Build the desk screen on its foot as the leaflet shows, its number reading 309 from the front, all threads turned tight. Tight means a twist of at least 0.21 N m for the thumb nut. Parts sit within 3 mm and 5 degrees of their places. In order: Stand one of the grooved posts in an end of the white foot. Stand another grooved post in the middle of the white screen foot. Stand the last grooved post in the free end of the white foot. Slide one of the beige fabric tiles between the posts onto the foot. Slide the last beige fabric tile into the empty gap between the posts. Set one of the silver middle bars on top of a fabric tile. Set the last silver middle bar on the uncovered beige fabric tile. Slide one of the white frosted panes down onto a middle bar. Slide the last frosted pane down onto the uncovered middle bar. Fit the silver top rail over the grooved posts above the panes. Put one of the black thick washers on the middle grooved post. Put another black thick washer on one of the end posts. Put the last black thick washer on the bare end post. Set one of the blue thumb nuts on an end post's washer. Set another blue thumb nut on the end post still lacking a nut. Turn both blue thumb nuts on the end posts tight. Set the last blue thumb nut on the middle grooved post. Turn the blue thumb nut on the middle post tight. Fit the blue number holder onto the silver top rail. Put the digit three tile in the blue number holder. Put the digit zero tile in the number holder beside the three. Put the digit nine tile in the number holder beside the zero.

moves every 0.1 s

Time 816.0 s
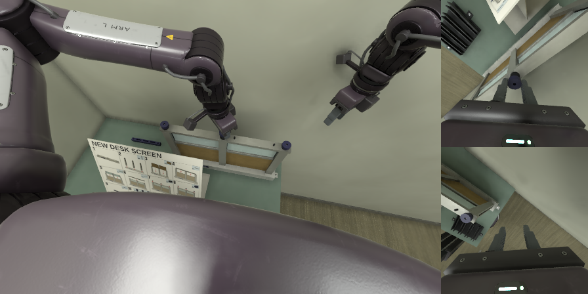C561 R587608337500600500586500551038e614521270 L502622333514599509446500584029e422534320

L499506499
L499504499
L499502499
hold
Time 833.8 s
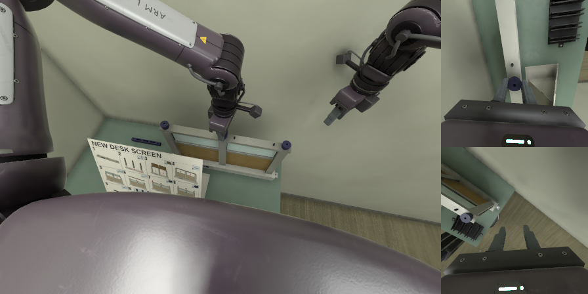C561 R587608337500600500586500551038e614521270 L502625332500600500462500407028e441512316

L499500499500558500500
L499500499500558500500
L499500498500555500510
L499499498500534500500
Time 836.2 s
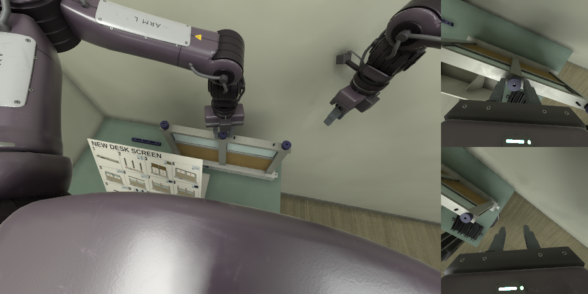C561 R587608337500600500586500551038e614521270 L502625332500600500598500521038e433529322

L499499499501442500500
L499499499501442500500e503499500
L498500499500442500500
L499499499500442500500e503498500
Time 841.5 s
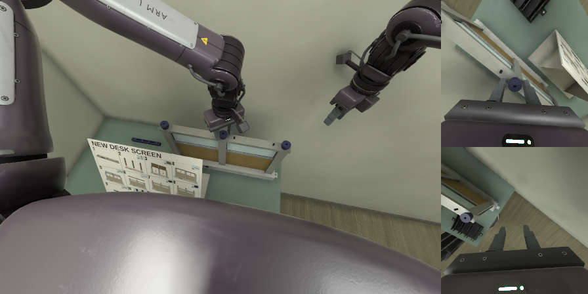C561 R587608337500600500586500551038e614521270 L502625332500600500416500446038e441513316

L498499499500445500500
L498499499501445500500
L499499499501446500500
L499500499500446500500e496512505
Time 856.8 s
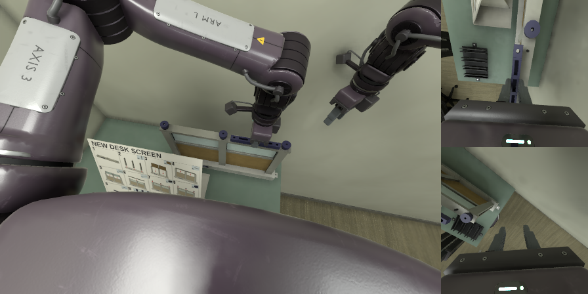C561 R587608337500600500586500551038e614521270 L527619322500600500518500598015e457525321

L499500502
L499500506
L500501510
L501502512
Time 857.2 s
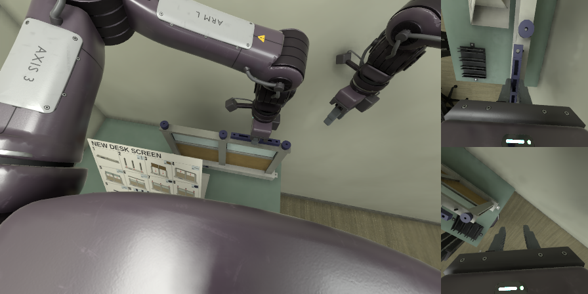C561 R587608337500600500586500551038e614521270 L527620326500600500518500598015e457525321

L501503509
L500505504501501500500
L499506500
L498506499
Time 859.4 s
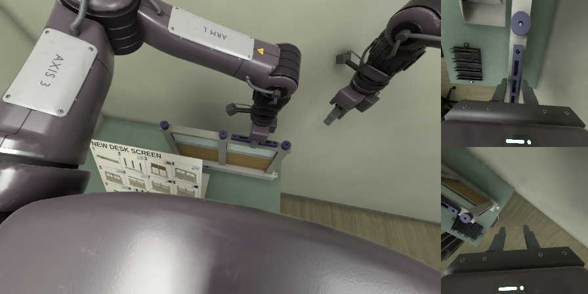C561 R587608337500600500586500551038e614521270 L528627327500600500519500598032e459529322

L497486499
L490478499
L482474497500500500490
L468478496e470485498
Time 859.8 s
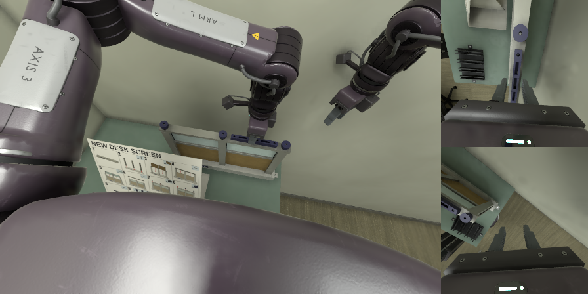C561 R587608337500600500586500551038e613521270 L524619327500600500519500598032e454525321

L455484494e459487498
L445490494e451488495
L440495494e449486489
L438498493e447490485
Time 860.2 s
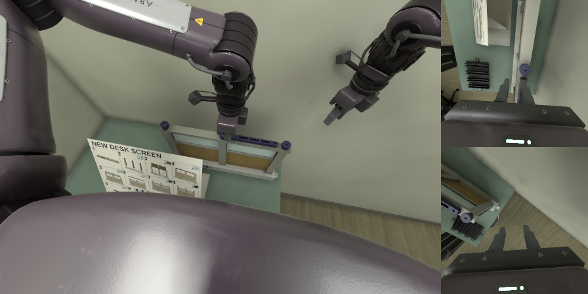C561 R587608337500600500586500551038e614521270 L505614325500600501519499598022e432518318

L438498493e445498483
L440499497e445505481
L441500503e448508477
L444502512e455511476
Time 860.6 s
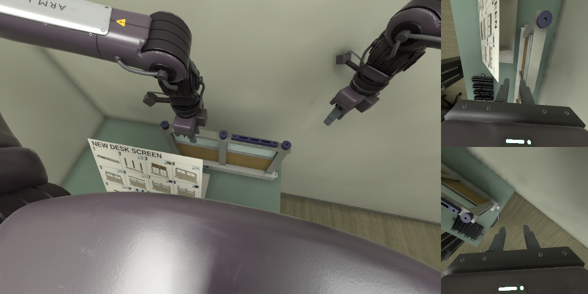C561 R587608337500600500586500551038e614521270 L479614324500600500519500598022e408520308

L446504521500499501500e461512477
L448505528e471513481
L449505532e476512483
L450506533e480514486
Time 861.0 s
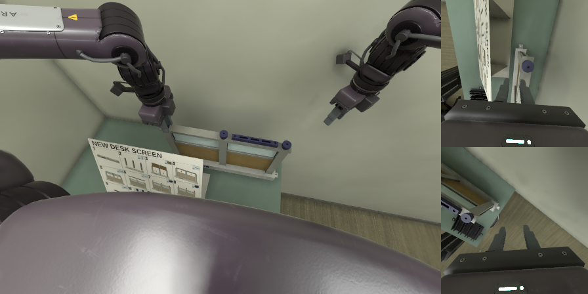C561 R587608337500600500586500551038e615521270 L453616335500600500518500598022e393525298

L450506533
L449506532
L449505532
L449505533
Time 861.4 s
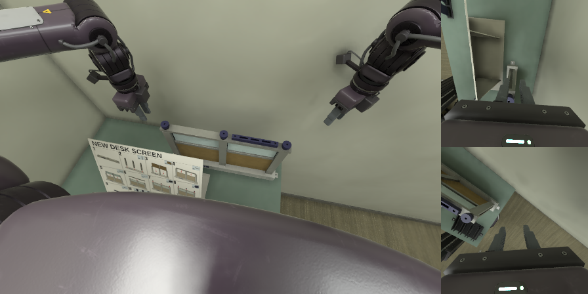C561 R587608337500600500586500551038e615521270 L431619349500600500518500598022e387531293

L450506534e504502506
L450505534e508498510
L450504534
L451505534
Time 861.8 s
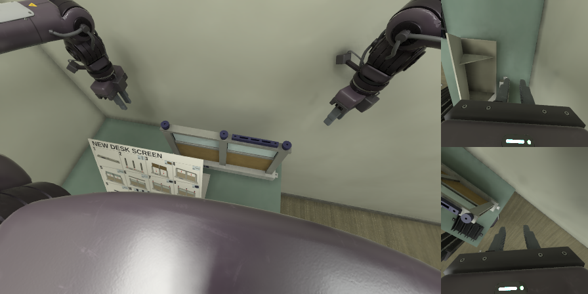C561 R587608337500600500586500551038e615521270 L408622364500600500518500598022e388532295

L451505533e518510524
L452505529
L456506521
L462508505
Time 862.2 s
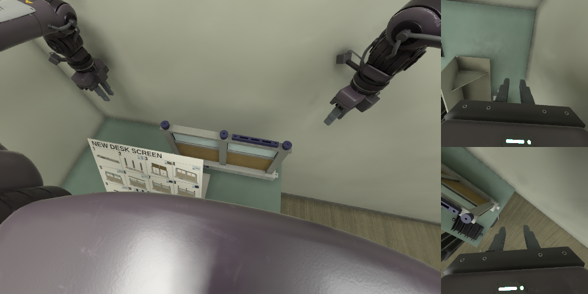C561 R587608337500600500586500551038e615521269 L386625376500600499518500598022e395536303

L468511486e492514496
L473514465
L478516450500500500500
L481516445
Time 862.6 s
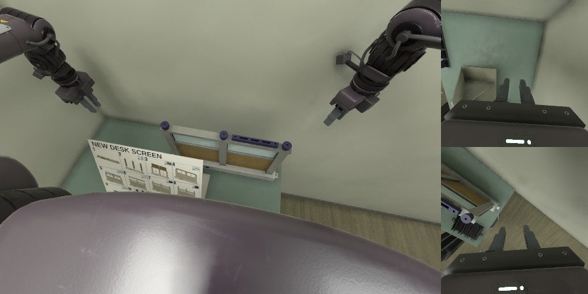C562 R587608336500600500586500551038e615521269 L375631366500600500518500598022e384541291

L482516445
L483517445
L483517446
L482517445e487521450
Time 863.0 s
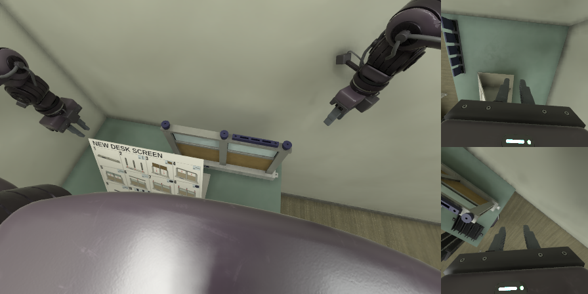C561 R588608337500600500586500551038e615521270 L367639343500600500518500598022e374551269

L481518444e492513452
L481520446e496504457
R501500498 L483522451e499500464
L488530462
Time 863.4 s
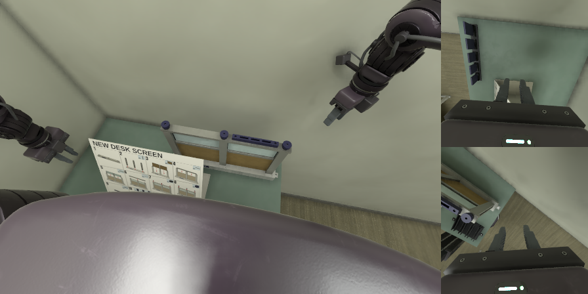C561 R588608337500600500586500551038e615521270 L358649317500600500518500598022e372555249

L493539475
L496543487
L498541495e500494523
L500530498e500493525
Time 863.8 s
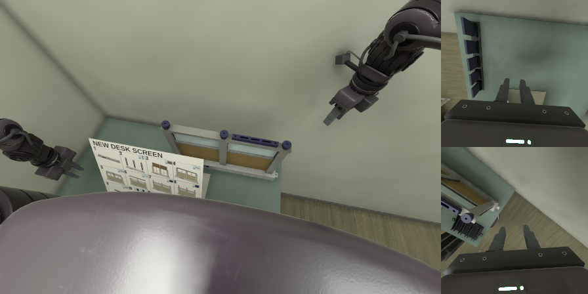C561 R588608338500600500586500551038e615521271 L355665310500600499518501598022e372553253

L501518498e501495518
L502507499
hold
hold
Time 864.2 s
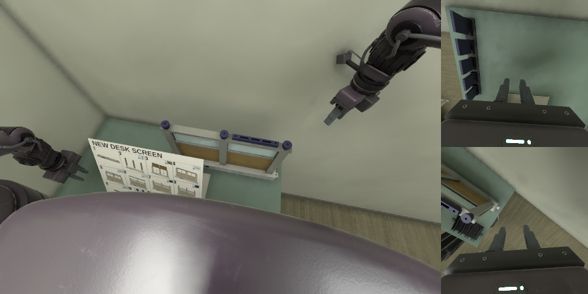C561 R588608337500600500586500551038e615521270 L356672310500600499518501598022e372552257

L500499499
hold
B493495500
B481488499
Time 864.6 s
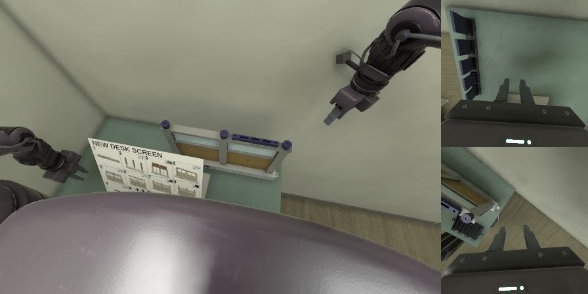C562 R588608337501600499586500551038e615521269 L356673309500600499518501598022e372552256

B468480499
B458474499
B453471499
B453471499
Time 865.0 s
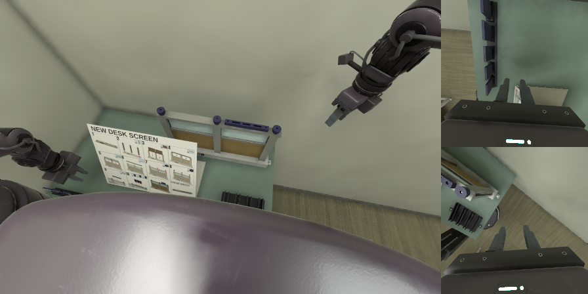C561 R588607336500600500586500551038e616521268 L356672309500600500518500598022e372551255

B458474499
B466479499
B478486499
hold
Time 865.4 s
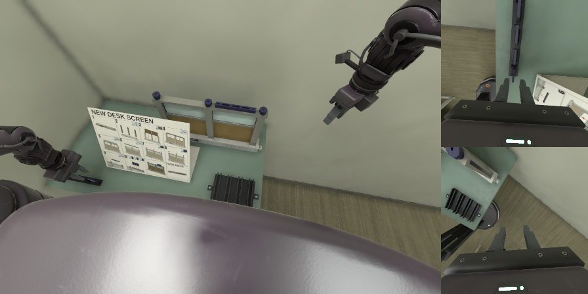C561 R587608339500600500586500551038e614521273 L355672311500600500518500598022e371552260

hold
hold
hold
hold
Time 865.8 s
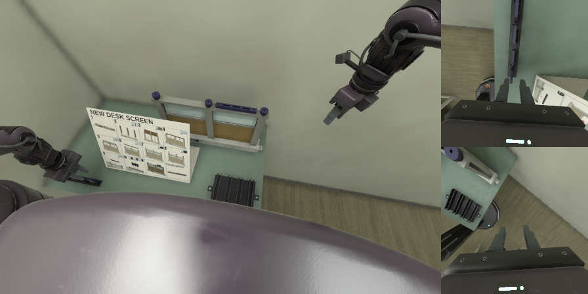C562 R588608337501600499586500551038e615521269 L356673310500600499518501598022e372552256

hold
hold
hold
hold
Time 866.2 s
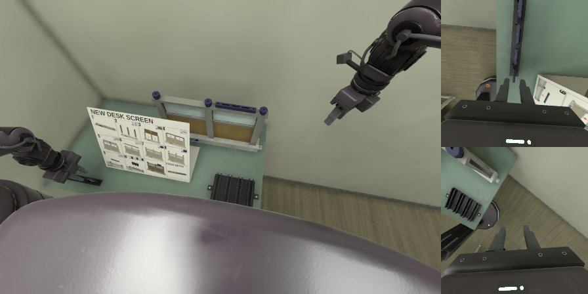C561 R588608337500600500586500551038e615521271 L355672310500600500518500598022e371552258

hold
L500502499
L500504497
L500510497
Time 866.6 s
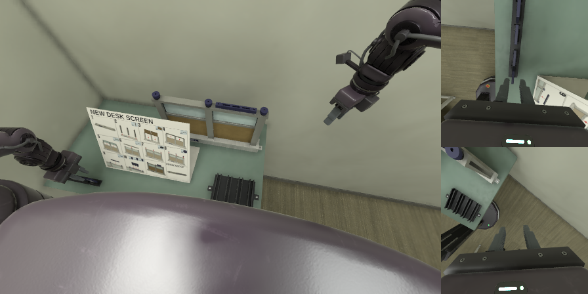C561 R588608337500600500586500551038e615521270 L355674310500600499518501598022e372552258

L500515498
L500518499
L500518499
L500515499
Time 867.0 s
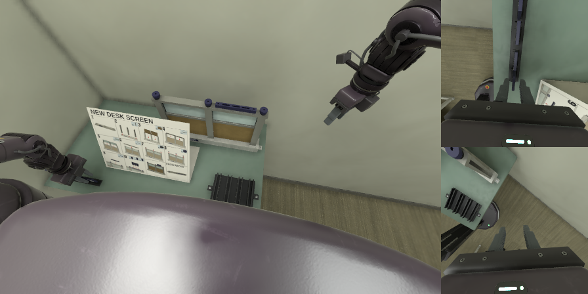C561 R588608337500600500586500551038e615521270 L355682310500600499518501598022e373553265

L500510498501499500478
L501505498
L501502498
L501500499
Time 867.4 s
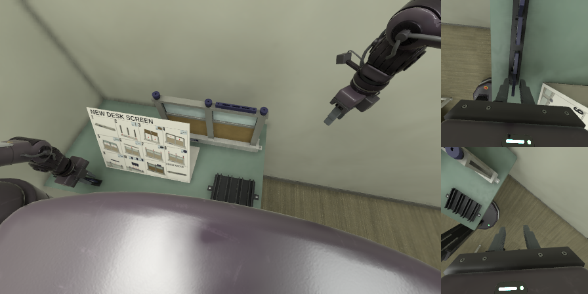C561 R588608337500600500586500551038e615521270 L355685309500600500517500598022e373554268

hold
hold
hold
hold
hold
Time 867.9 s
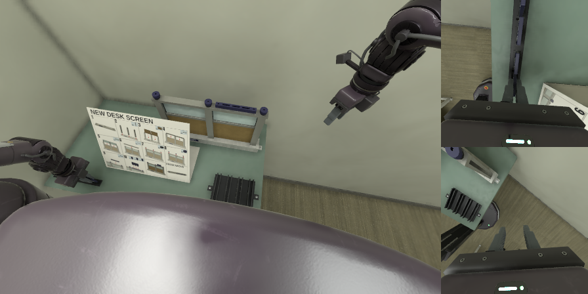C561 R588608337500600500586500551038e615521270 L355685309500600500517500598005e373554268

L501492500
L503485500
L511477501
Re499501502 L521470502e496491478
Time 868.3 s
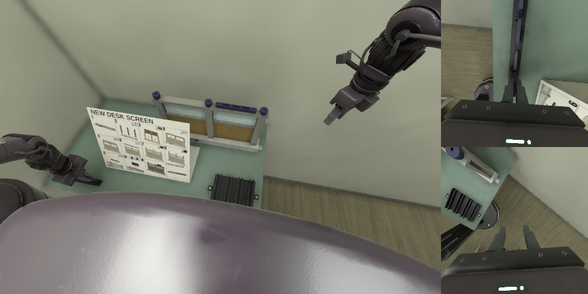C561 R588608337501600500586500551038e615521270 L357680310500600500517500598005e373552263

L533469501500500501500
L545471502
L554474505500500501500
L557477505500500502500
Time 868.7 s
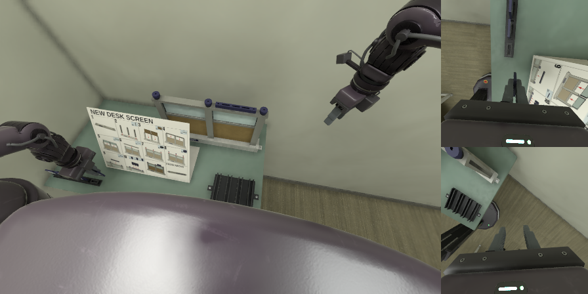C561 R588608337500600500586500551038e615521271 L374667312498600501517500598005e371549255

L558479506
L558479506500500501500
L558478506500500501500
L557476507500500501500
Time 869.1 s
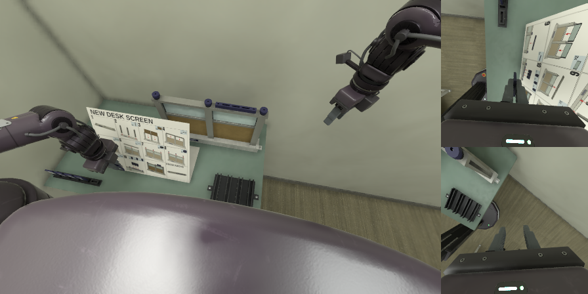C561 R587608337500600500586500551038e615521270 L400658316496600501517500598005e372550259

L556475508500500501500
L556475510500500501500
L556474511500500501500e515503551
L555473512500500502500e521500555
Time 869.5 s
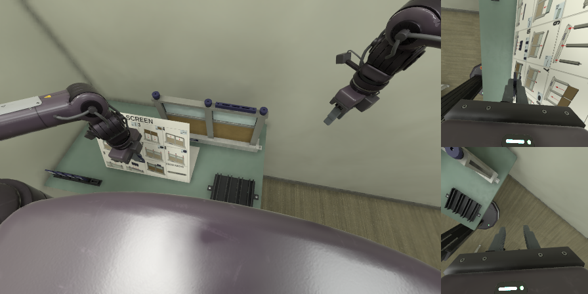C561 R587608337501600500586500551038e615521270 L424647321494600501518500598005e375552276

L554473512e527494557
Re499501502 L555474510e534484556
L555473511500500501500e540470554
L555473511e550462550
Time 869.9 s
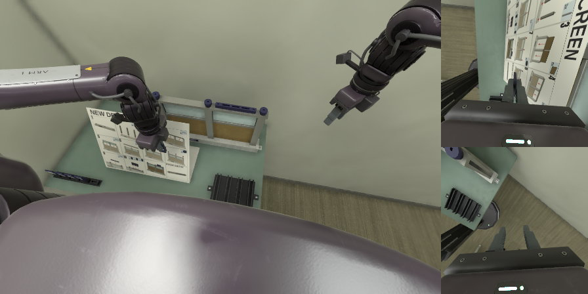C561 R587608337500600500586500551038e615521270 L448635326492600502518500598005e389545299

L554474512500500501500e556457542
L553474514500500502500e559451532
R500499498 L550476520e562456523
L548478526500500501500e557472517
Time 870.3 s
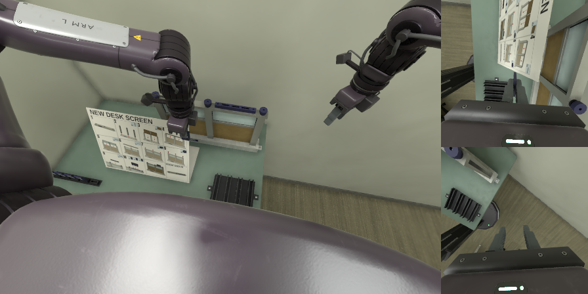C561 R587608337500600500586500551038e614521270 L471624334489599502517500598005e413525314

L546481533501500501500e554486515
L543483537501500501500e557487510
L542484540501500501500e561489506
L541484539501501502500e559496503
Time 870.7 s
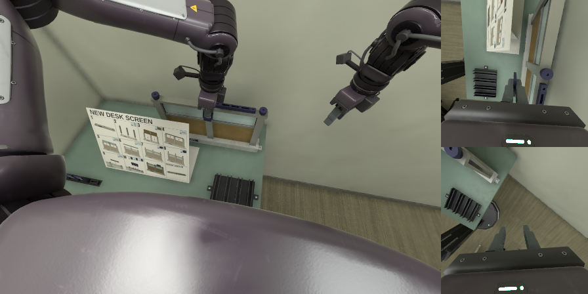C561 R587608337500600500586500551038e614521270 L488617348487599502517501599005e438518319

L537485535e555503501
L532487530501500501500
L521491521
L511494512
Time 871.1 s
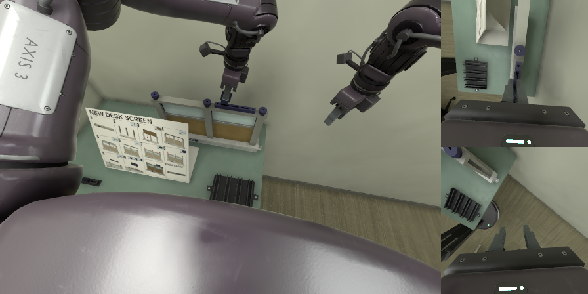C561 R587608336500600500586500551038e614521269 L504611364484599502518501598005e457519318

L503497505
hold
hold
hold
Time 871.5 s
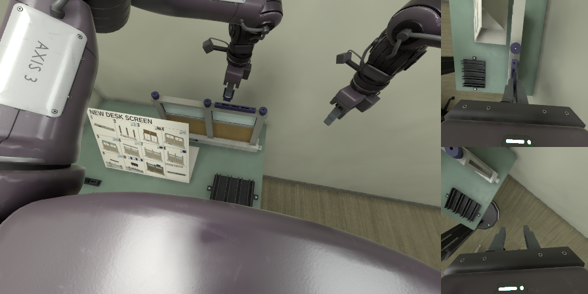C561 R587607337500600500586500551038e614521269 L506610366485599503518500598005e460520318

hold
hold
L497502498
L495505497
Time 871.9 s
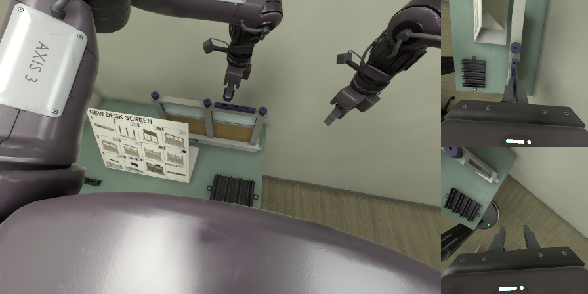C561 R587608337500600500586500551038e614521269 L506611366485599503518500598005e460520318

L494506497
L495505498
L497505498
L498506498
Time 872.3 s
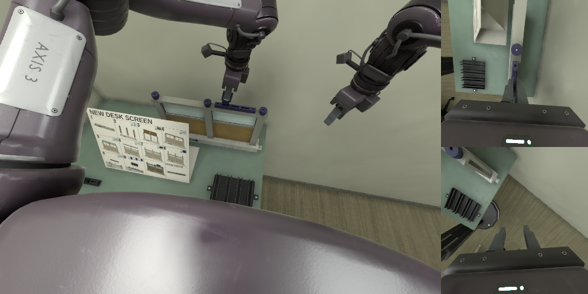C561 R587608337500600500586500551038e614521269 L505613365485599503518500598005e459521319

L499505498
L499503499
L500501499
L500500498500500499500
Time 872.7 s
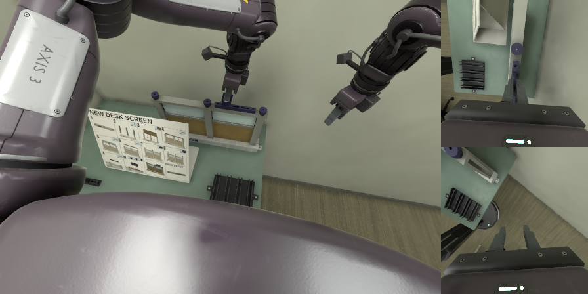C561 R587608337500600500586500551038e614521269 L505615365484599502518500598005e459522319

L499501498499500496500
L498502498499500493500
L497503499498501490500
L496504499498501489500
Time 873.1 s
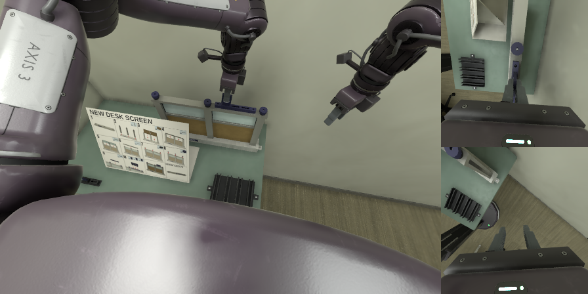C561 R587608337500600500586500551038e614521269 L504616366493600501518500598005e452523321

L497506499499500493500
L498506499
hold
hold
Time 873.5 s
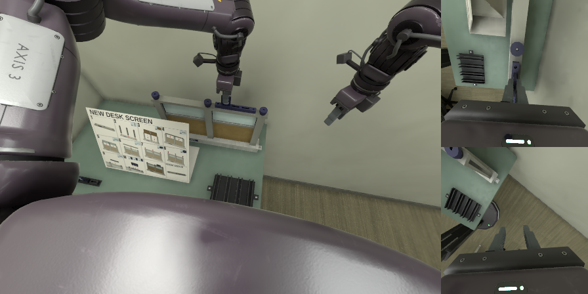C561 R587608337500600500586500551038e614521269 L504618366499600500518500598005e447524321

hold
hold
L499501498499500499517
hold
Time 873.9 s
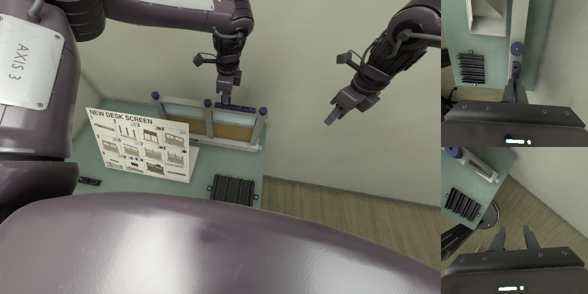C561 R587608337500600500586500551038e614521269 L504618366500600500518500598005e447524322

L499501498500500500500
hold
hold
L498499499
